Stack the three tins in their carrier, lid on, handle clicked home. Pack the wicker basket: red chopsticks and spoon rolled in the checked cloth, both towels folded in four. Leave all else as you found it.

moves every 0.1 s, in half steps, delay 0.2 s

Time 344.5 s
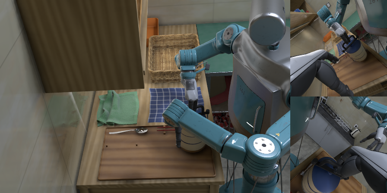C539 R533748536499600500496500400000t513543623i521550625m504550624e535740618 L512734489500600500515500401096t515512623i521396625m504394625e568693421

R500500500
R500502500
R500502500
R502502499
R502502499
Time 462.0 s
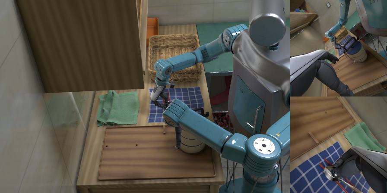C539 R507791595546589506412546489000t516540624i522551625m505552625e564744638 L512734489500600500515500401096t515512623i521396625m504394625e568693421

hold
hold
hold
hold
hold
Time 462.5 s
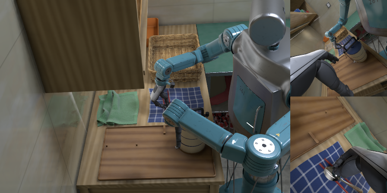C539 R507791595546589506412547488000t516540624i522550625m505552625e564744638 L512734489500600500515500401096t515512623i521396625m504394625e568693421

hold
hold
hold
Rt503515494
hold
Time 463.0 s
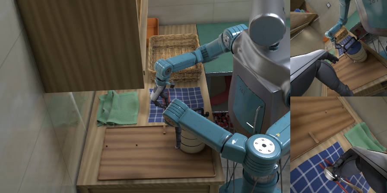C539 R507791595546589506412547488000t516540624i522550625m505552625e564744638 L512734489500600500515500401096t515512623i521396625m504394625e568693421

hold
hold
hold
hold
hold
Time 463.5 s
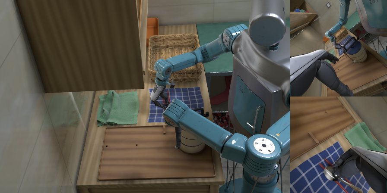C539 R507791595546589506412547488000t516540624i522550625m505552625e564744638 L512734489500600500515500401096t515512623i521396625m504394625e568693421

hold
hold
hold
hold
hold
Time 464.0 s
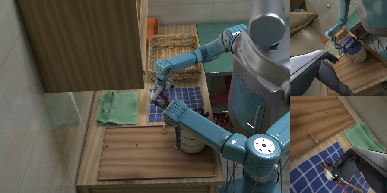C539 R507791595546589506412547488000t516540624i522550625m505552625e564744638 L512734489500600500515500401096t515512623i521396625m504394625e568693421

R500504500499504498500
R500508500499506498500
R500510500500508500500
R500510500501508502500
R500510500500508500500
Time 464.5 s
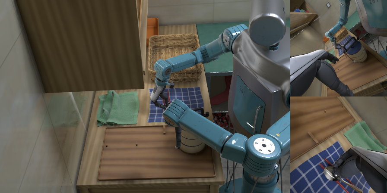C539 R507792595547588504412547491000t516540624i522550625m505552625e564745638 L512734489500600500515500401096t515512623i521396625m504394625e568693421

R500510500500506500500
R500510500500506500500
R500508500502506499500
R500504500
R500502500500502500500
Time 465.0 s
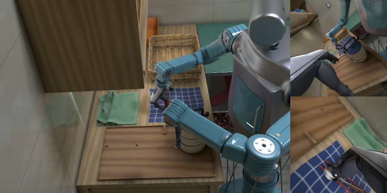C539 R507795595547588502412547497000t516540624i522550625m505552625e565746637 L512734489500600500515500401096t515512623i521396625m504394625e568693421

hold
hold
hold
R498498501t502509497i498494497m500497498
Rt500502500i500499500m500499500
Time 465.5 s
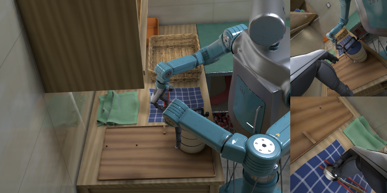C539 R507795595547588501412547498000t516540624i522550625m505552625e565747636 L512734489500600500515500401096t515512623i521396625m504394625e568693421

R498496501t500499500i500501500m500501500
R498494501i501500500
R496494501t500500499i500500499m500501499
R494496500i500499500m500499500
R494494500t500497500i500504500m500504500
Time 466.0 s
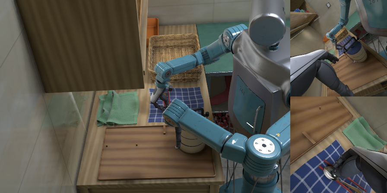C539 R506794595547588501412547498000t516537625i523552625m505553626e565746636 L512734489500600500515500401096t515512623i521396625m504394625e568693421

R496490499t500497500i500505500m500505500
R498478501t500491500i499512499m500510500
R498470501t500487500i499515500m500513500
R498466501t500487500i499515500m499514500
R500464500i499509501
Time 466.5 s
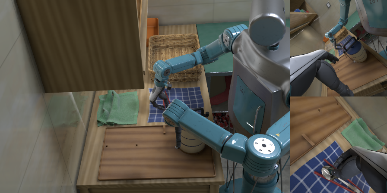C539 R505791595547588501412547498014t516532624i522561625m505560625e563745637 L512734489500600500515500401096t515512623i521396625m504394625e568693421

R499454504
R498446509e486472518
R499442513e482452532
R501444512e482440538
R502466506e487458527
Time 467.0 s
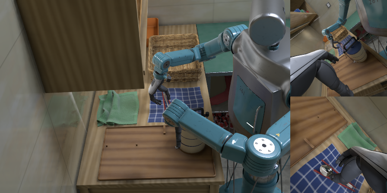C539 R505779596547588501412547498036t515521624i521573626m504572625e559739641 L512734489500600500515500401096t515512623i521396625m504394625e568693421

R501488502
hold
hold
hold
R500500500
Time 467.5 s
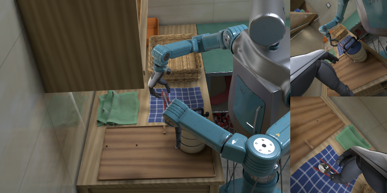C539 R505773598547588501412547498037t515521624i521572626m504572625e558733644 L512734489500600500515500401096t515512623i521396625m504394625e568693421

R500492500e500492500 L500492500e501510502
R500480500e501476502 L500478500e500516508
R500464500e501458504 L502464501e502508514
R500452500e501450504 L502454501e502496516
R500444500e499446502 L500444500e501488518
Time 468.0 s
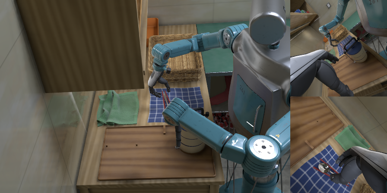C539 R505770598547588501412547498037t515521624i521572626m504572625e558728645 L512730489500600500515500401096t515512623i521396625m504394625e568695422

R500448500e501450502 L499446498e501482518
R500452500e501452502 L500452500e502476516
R500458500e502454501 L500458500e502474514
R500458500e502454501 L498458501e502474514
R498458501e502456499 L498458501e502474514
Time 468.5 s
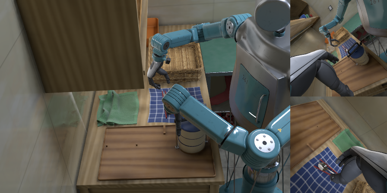C539 R505756598547588501412547498037t515521624i521572626m504572625e557715645 L513717489500600500515500401096t515512623i521396625m504394625e569689427

R500458500e502456499 L500460500e502474514
R500458500e502454501 L500460500e502476514
R500464500e502456501 L500464500e502478516
R500476500e504462501 L500478500e502488516
Re502480501 L498492501e501500512
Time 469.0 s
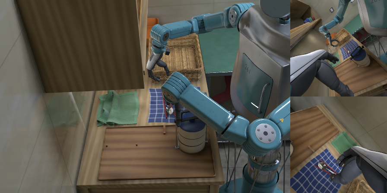C539 R505745598547588501412547498037t515521624i521572626m504572625e558703645 L512706489500600500515500401096t515512623i521396625m504394625e569683431

Le500506506
hold
hold
R500498500
hold
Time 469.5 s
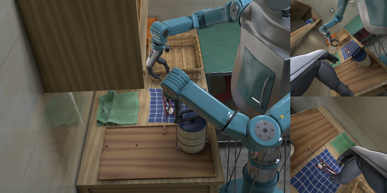C539 R505743598547588501412547498037t515521624i521572626m504572625e558700645 L512704489500600500515500401096t515512623i521396625m504394625e569683433

B499496497
B499491493
B499491493
hold
B500498499
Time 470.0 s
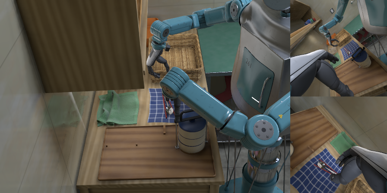C539 R505743601547588501412547499037t515521624i521572626m504572625e559700649 L511704492500600500514500401096t515512623i521396625m504394625e567683436

B500499499
B499498498
B499496497
B499494497
B499494496
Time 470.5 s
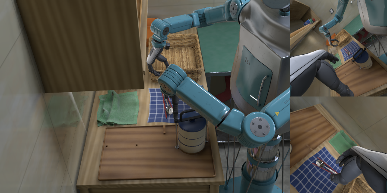C539 R506743604547588500412547500037t515521624i521572626m504572625e560700651 L511704494500600500513500401096t515512623i521396625m504394625e566683438

B499494495
B499493494
B499492494
B499491494
B499490493
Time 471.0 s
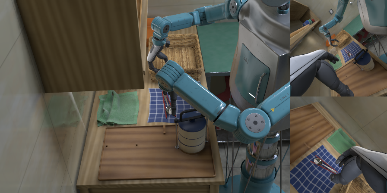C539 R506743609547588499412547501037t515521624i521572626m504572625e561700655 L509704500500600500511500401096t515512623i521396625m504394625e564683442

B499490493
B499490493
B498490492
B498490492
B499490492
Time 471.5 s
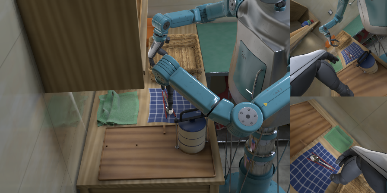C539 R507743618547588498412547504037t515521624i521572626m504572625e564700662 L507704508500600500508500400096t515512623i521396625m504394625e560683449

B499489492
B498489493
L500500500 B498490493
B499491493
B499491493
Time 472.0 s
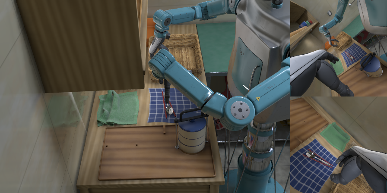C539 R509743627547588497412547506037t515521624i521572626m504572625e566700670 L506704518500600500506500400096t515512623i521396625m504394625e557683457

B499491493
B499492494
B499493495
B499493495
B499494496
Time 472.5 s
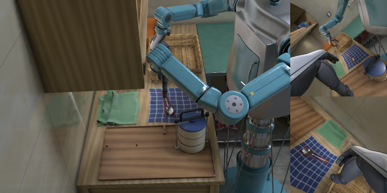C539 R510743634547588495412547508037t515521624i521572626m504572625e569700675 L504704525500600500503500400096t515512623i521396625m504394625e554683463

B499495496
B499496497
B500497498
hold
hold
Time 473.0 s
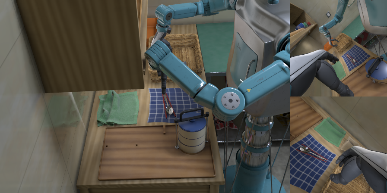C539 R511743639547588495412547510037t515521624i521572626m504572625e570700679 L504704530500600500502500400096t515512623i521396625m504394625e553683466

B500499499
hold
B499498498
B499497498
B499496497
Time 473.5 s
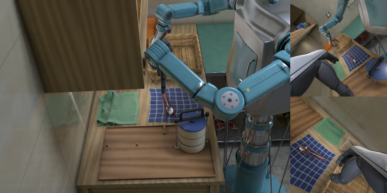C539 R511743639547588495412547510037t515521624i521572626m504572625e571700679 L504704530500600500501500400096t515512623i521396625m504394625e552683467

B500496497
B500495497
B499495496
B499495496
B499496497
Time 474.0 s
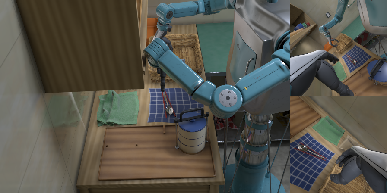C539 R512743643547588494412547511037t515521624i521572626m504572625e572700682 L503704534500600500500500400096t515512623i521396625m504394625e551683470

B500496497
B500497498
B500498498
B499499499
hold
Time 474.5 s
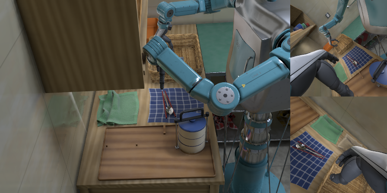C539 R513743646547588494413547512037t515521624i521572626m504572625e573700685 L503704537500600500499500400096t515512623i521396625m504394625e550683473

hold
hold
hold
hold
hold
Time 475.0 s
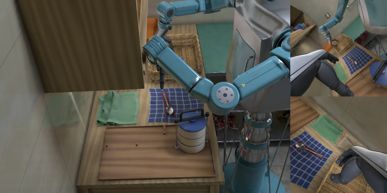C539 R513743646547588494413547512037t515521624i521572626m504572625e573700685 L503704538500600500499500400096t515512623i521396625m504394625e550683473

hold
hold
hold
hold
hold
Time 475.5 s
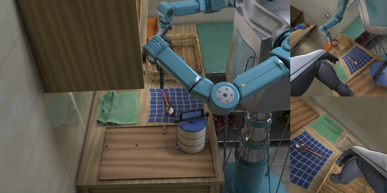C539 R513743646547588494413547512037t515521624i521572626m504572625e573700685 L503704538500600500499500400096t515512623i521396625m504394625e550683473

hold
hold
hold
hold
hold
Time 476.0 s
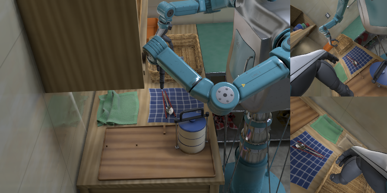C539 R513743646547588494413547512037t515521624i521572626m504572625e573700685 L503704538500600500499500400096t515512623i521396625m504394625e550683473

hold
hold
hold
hold
hold
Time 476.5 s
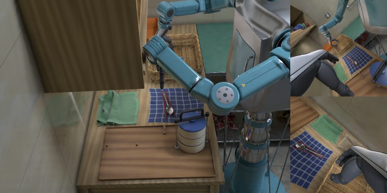C539 R513743646547588494413547512037t515521624i521572626m504572625e573700685 L503704538500600500499500400096t515512623i521396625m504394625e550683473

R495504471499494507500t500498500i500503500m500503500 L503510497500486500500t500492501i500503500m500503500
R491508442499488512500t500495500i500505500m500505500 L504518494500470500500t500486501i500508500m500509500
R489510430498484514500m500505500 L505522491500464500500t500484501i500511500m500512500
R488512431498484514500 L505522491500464500500t500486500i500508499m500512500
R489512433499484516500 L504524494500462500500t500487500i500509499m500512500
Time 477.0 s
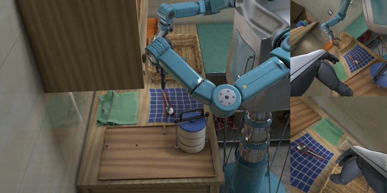C539 R512744639542591496410542507043t515518624i521576626m504576625e571704681 L504706537500600500513500401086t515502624i521403626m504400625e553686469

R490510432499484516500 L504524494500462500500t500488500i500512500m500512500
R490510432498484514500 L505524491500464500500t500493500i500513500m500512500
R488512431496484515500 L505522491502464499500t500496500i500506500m500505500
R488512431496484515500 L506522493501464502500i500504500m500505500
R490512432498484514500 L506522493500464500500m500501500
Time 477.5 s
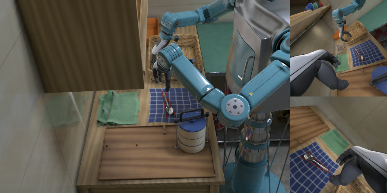C539 R508747621530595500405530492047t515516624i521577626m504578625e567712673 L505712535500600500545499411051t515485624i521420625m504418625e559691463

R491512434498484514500 L505522491500464500500t501492500i500506500m500503500
R489512433499486516500 L503522492500464500500t500499500i500501500m500501500
R489510433499486516500 L504522494500464500500t500501500i500499500m500502500
R489512433498484514500 L506522493500464500500
R489512433496484515500 L505524491500464500500
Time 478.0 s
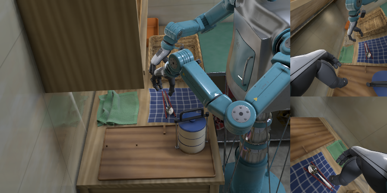C539 R505750603516599501404516478047t515516624i521577626m504578625e563718663 L506718533500600500572500431044t515481624i521424625m504421625e563695461

R490512432496484515500 L505522491500464500500
R491512434498484514500 L506522493500464500500
R491510438498486514500 L504522494500464500500
R493506461498492510500 L504524494500464500500
L504522494500462500500
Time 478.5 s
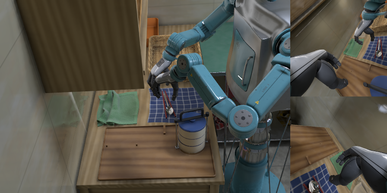C539 R502753585503600501407503464047t515516624i521577626m504578625e561723653 L507724531500600500591500458047t515484624i521422625m504422625e566700461

L506522493500464500500
L506520493500466500500e501512511
L502514495498478501500
hold
L500500500
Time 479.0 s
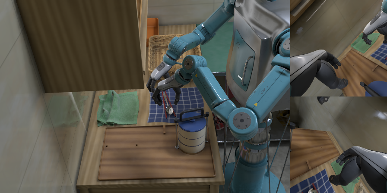C539 R501754582500600500407500462047t515516624i521577626m504578625e561723652 L508730529500600500599500489047t515484624i521422625m504422625e566704464

hold
hold
hold
B499496497
B498485489
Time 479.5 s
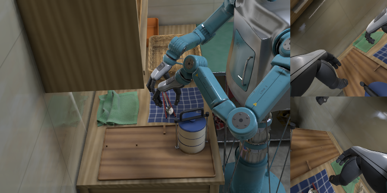C539 R501754582500600500407500462047t515516624i521577626m504578625e561723652 L508730529500600500600500491047t515484624i521422625m504422625e566704464

B496470479
B493456469
R499502507 B491448463
B490445461
B491449463
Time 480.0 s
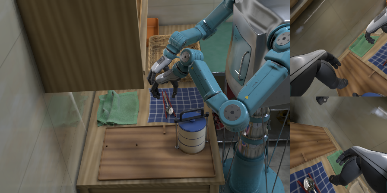C539 R502754605500600500405500469047t515516624i521577626m504578625e569723674 L506730551500600500599500483047t515484624i521422625m504422625e558704487

B493457469
B495470478
L499502496502500499500 B497486490
hold
hold
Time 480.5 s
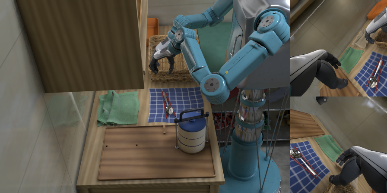C539 R509754642500600499402500480047t515516624i521577626m504578625e581723699 L506730589500600499596500472047t515484624i521422625m504422625e551703514

hold
hold
hold
hold
hold
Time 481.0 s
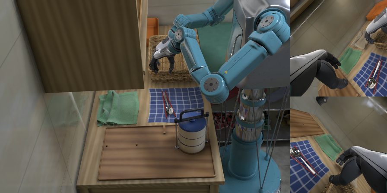C539 R509754640500600500402500480047t515516624i521577626m504578625e580723698 L506730587500600500596500472047t515484624i521422625m504422625e551704513

hold
hold
hold
R489516495500502500500m500499500 L492532499500498500500t500504500i500496500m500496500
R477534492500504500500 L483566497500494500500t500505500i500495500m500495500
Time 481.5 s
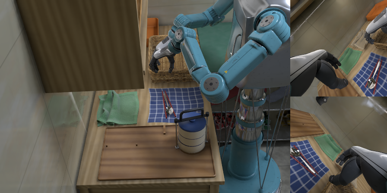C539 R509754640500600500402500480047t515516624i521577626m504578625e580723698 L506730587500600500596500472047t515484624i521422625m504422625e551704513

R473542490500504500500 L479582498500492500500t500505500
R473540490500504500500t500501500 L479580498500494500500
R474540491501506502500 L482580498500494500500
R474540491 L480580497500492500500
R474540491500504500500 L480578497501492502500
